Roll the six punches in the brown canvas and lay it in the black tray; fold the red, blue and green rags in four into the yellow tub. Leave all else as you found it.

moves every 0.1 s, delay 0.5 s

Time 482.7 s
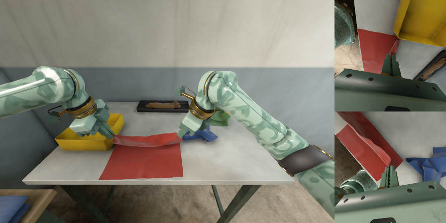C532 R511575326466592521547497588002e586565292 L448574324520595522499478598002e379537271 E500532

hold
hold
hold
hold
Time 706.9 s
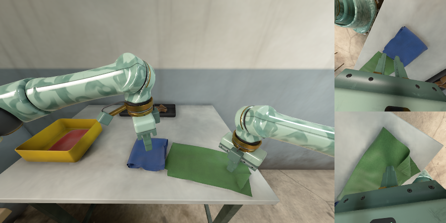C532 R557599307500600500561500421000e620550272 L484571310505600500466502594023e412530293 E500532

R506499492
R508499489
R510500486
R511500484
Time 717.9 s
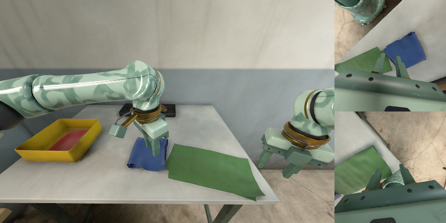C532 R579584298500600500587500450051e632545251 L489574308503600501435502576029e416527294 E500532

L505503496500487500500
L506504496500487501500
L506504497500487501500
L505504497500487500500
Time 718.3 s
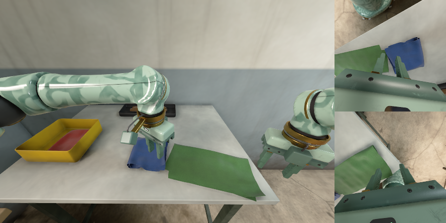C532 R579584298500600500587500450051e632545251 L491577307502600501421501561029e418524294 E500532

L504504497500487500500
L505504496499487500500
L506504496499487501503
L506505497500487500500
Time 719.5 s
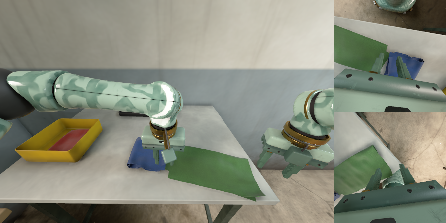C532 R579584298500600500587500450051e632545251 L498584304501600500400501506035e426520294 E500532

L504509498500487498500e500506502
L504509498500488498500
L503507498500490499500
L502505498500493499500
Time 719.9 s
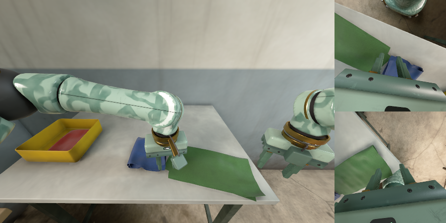C532 R579584298500600500587500450051e632545251 L500588303503600501401503487035e427521295 E500532

L502503499500495499500
hold
hold
hold
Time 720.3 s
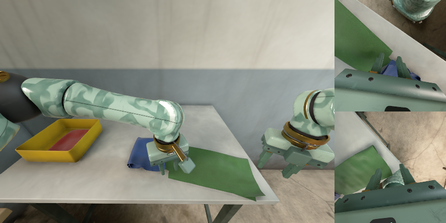C532 R579584298500600500587500450051e632546251 L502592302505600502405506469035e428522295 E500532

L499505499
L499510499501500500500
L499513499
L500512499
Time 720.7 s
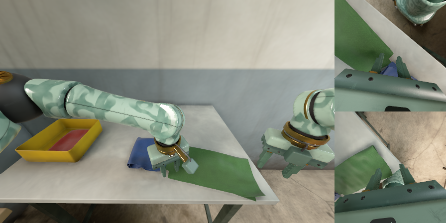C532 R579584298500600500587500450051e632545251 L503594302506600502407507463035e429522296 E500532

L500507499
hold
hold
hold
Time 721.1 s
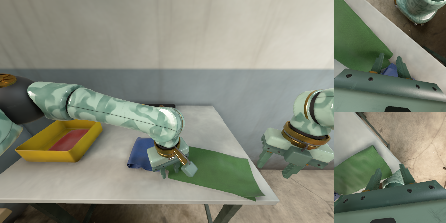C532 R579584298500600500587500450051e632545251 L502596302506600503407507463035e429524296 E500532

L500500500
L500501500
hold
L500501499
hold
L500500499500500500497
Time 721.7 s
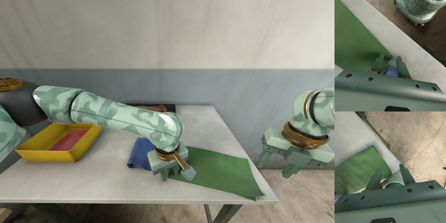C532 R579584298500600500587500450051e632545251 L502599302506600503407507463035e429526297 E500532

L501500500
L502501500500500500496
L502501500
L502501500500500500496
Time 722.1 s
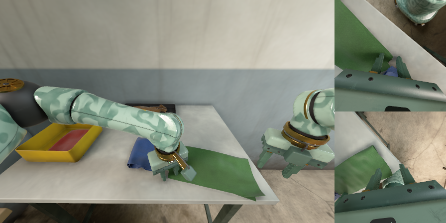C532 R579584298500600500587500450051e632545251 L502600302506600503407507463035e429526297 E500532

L502501501
L502501501500500500495
L502500500
L502501500500500500496
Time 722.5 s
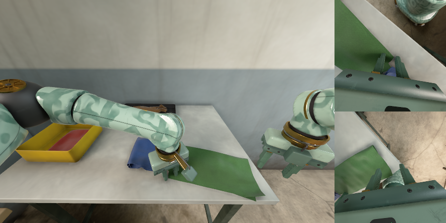C532 R579584298500600500587500450051e632545251 L503600302506600503407507463028e429526297 E500532

L502501501
L502500501500500500496
L502500500
L502501500500501500497
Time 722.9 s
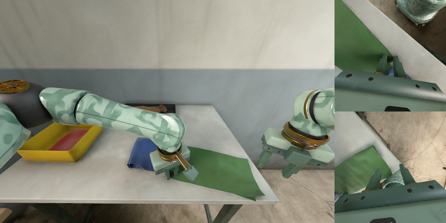C532 R579584298500600500587500450051e632546251 L504601303506600503407507463019e430527297 E500532

L502501500
L502500500500500500495
L502501501
L502501501
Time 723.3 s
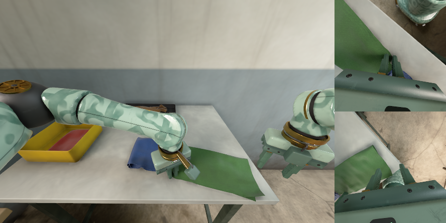C532 R579584298500600500587500450051e632546251 L505600303506600503407507463011e431527297 E500532

hold
hold
L500500500
hold
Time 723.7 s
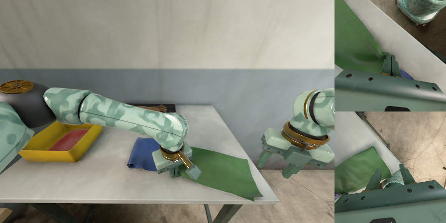C532 R579584298500600500587500450051e632546251 L506600303506600503407507463001e432527297 E500532

hold
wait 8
L499498500
L498496501
L498492502499501500500
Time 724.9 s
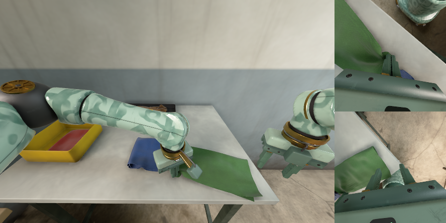C532 R579584298500600500587500450051e632546251 L506600304506600503407507463001e433527297 E500532

L497489502
L496486503499502500500
L495485504499502501500
L494485506499501501500
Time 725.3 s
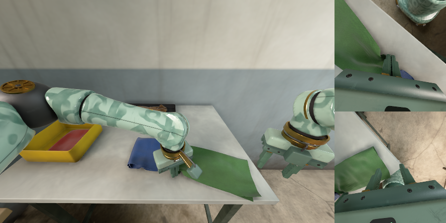C532 R579584298500600500587500450051e632546251 L506600304506600503407507463001e433527297 E500532

L494486507499501500500
L493488509
L493490511
L493493511
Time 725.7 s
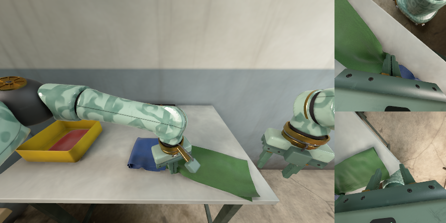C532 R579584298500600500587500450051e632545251 L505596305506600502407507465001e431525296 E500532

L493496509
L493502505
L495508501
L497513497
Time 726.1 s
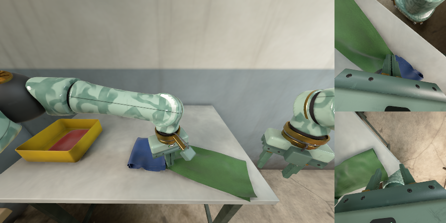C532 R579584298500600500587500450051e632545251 L502590308506600500406506466001e429522296 E500532

L498514495
L499513493
L499512493
L500508495
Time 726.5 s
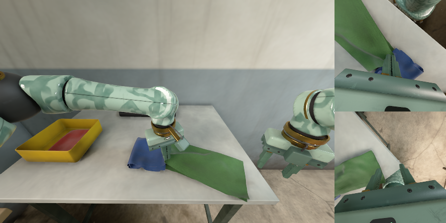C532 R579584298500600500587500450051e632546251 L499589312506600500406506466001e426522295 E500532

L500505497
L500502498
hold
hold
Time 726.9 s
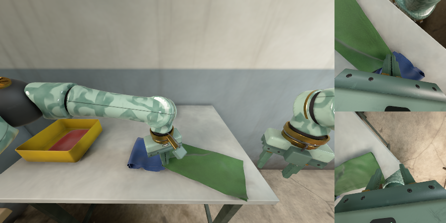C532 R579584298500600500587500450051e632546251 L498594310506600500406505466001e425525296 E500532

hold
hold
hold
hold
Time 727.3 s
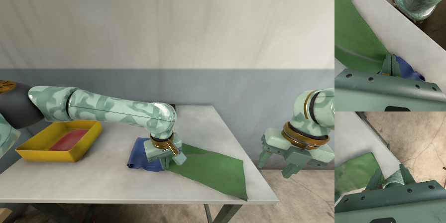C532 R579584298500600500587500450051e632545251 L498597309506600500406505466001e425527296 E500532

hold
hold
hold
hold
hold
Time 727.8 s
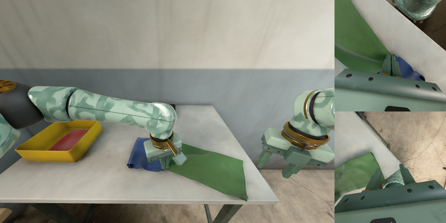C532 R579584298500600500587500450051e632545251 L498597309506600500406506466001e425527296 E500532

hold
hold
hold
L499499499500500501513
L497498498
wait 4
L497497499499499500500
L494495498499499500503
L492490497500500499500
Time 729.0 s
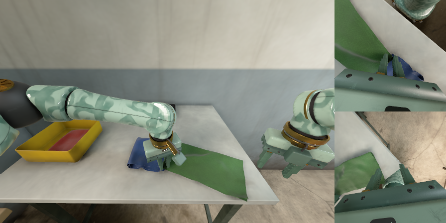C532 R579584298500600500587500450051e632545251 L498597309505600500406505466014e425526296 E500532

L491485497500500499503
L490481499500500500500
L490478499500501501500
L489479500500504501500
L486481501500507501504
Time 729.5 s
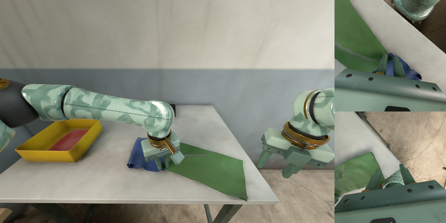C532 R579584298500600500587500450051e632545251 L496595308505600499406505465017e424525296 E500532

L484484502500508501500
L484485502500509501500
L484486502500509502500
L484486502500509502504
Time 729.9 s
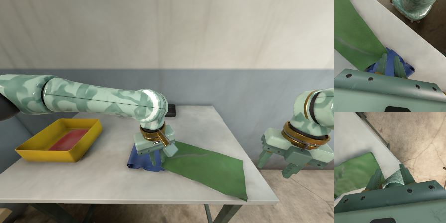C532 R579584298500600500587500450051e632545251 L492587308505600500406505467020e419521293 E500532

L483485502500509502500
L483485502500509502500
L485487502500509501500
L487489502500508501500
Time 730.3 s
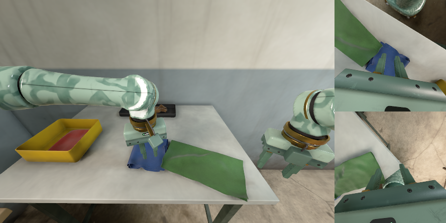C532 R579584298500600500587500450051e632546251 L485580309504600500402504479024e414518290 E500532

L491492501500505501500
L494494501500503501503
hold
hold
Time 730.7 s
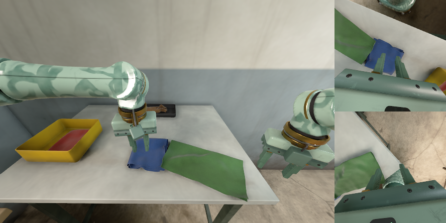C532 R579584298500600500587500450051e632546251 L478574310502600499400502492028e409516288 E500532

L500500499
hold
hold
hold
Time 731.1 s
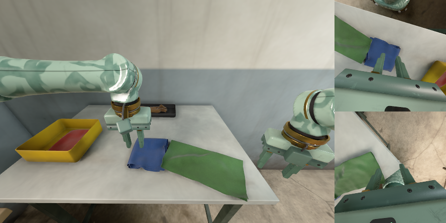C532 R579584298500600500587500450051e632546251 L474571311501600499400501500031e406515286 E500532

R497501500500499500500 L496499499500501500500
R494502501500498500503 L492499498
R489504503500498501500 L485498497500501500500
R485506505501497501503 L480498496500502500503
R481507506501495501500 L475498495500502500500e478506489
R478508507501495502503 L472497495500502500500e476507487
R478509507501495502500 L470497495500502500500
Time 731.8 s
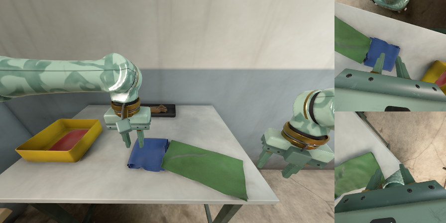C532 R579584298500600500587500450051e632546251 L474571311500600499400500500031e405515286 E500532

R479511505501496501500 L471498495500503501504
R481514503501497501500 L471498495500503501500
R485517502 L471497495
R490518500 L473497495500502500500
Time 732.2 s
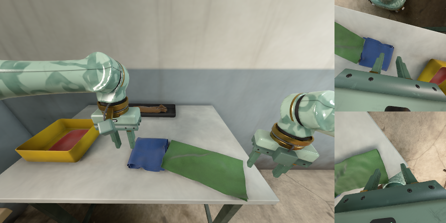C532 R573587300498600501589502455057e630547257 L466571309501600500400501503034e398517282 E500532

R495516499 L477498495
R499512499 L484498497500501501500
R500508500 L489499498500501501503
R501504500
